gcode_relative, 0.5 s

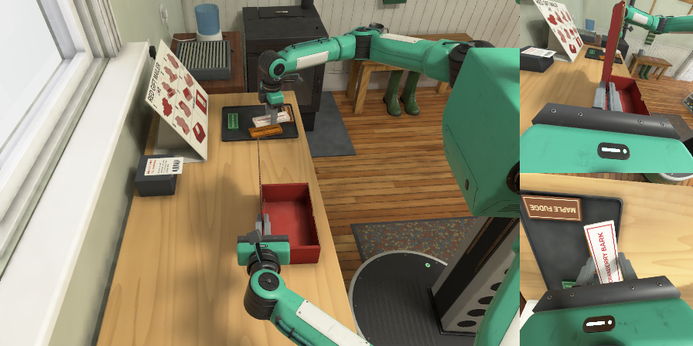R 643 -371 85, 0 -1 -100, -38 93 -1, 44. L 640 159 165, 8 -98 -17, -100 -8 1, 5. Base. Camera 604 674 836, 6 -71 -70, -100 -7 -1

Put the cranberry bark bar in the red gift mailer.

T1 G91 G1 X-44.2 Y140.8 Z26.0 A-0.2 B0.0 C30.8 S34.2
T2 G91 G1 X0.1 Y0.3 Z-0.1 A0.0 B0.0 C0.0 S0.0
